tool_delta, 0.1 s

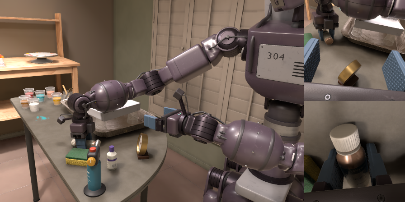R -249 465 839, 8 100 -1, 18 0 98, 36. L 34 292 737, -77 7 64, 64 -1 77, 94. Camera 1222, 1 31 95, 100 -5 0

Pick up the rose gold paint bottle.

R500500500500500500490
